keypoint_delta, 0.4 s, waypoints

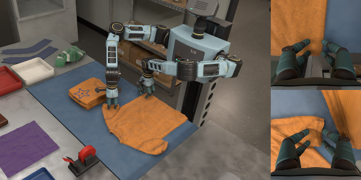R -74 969 1138, -1 100 6, -19 -6 98, 32, tips 18 -24 131, 19 24 132, -19 24 131, -19 -24 132. L 127 972 1259, 0 100 0, -71 0 71, 28, tips 18 22 131, 19 -22 131, -19 -22 131, -19 22 131. Base. Camera 994, 4 60 80, 100 -7 0

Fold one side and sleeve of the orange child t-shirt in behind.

R500509501501500494500499503t500500500i500500499m500500500r500500499 L500505499t500500500i500500500m500500500r500499500 B500500500
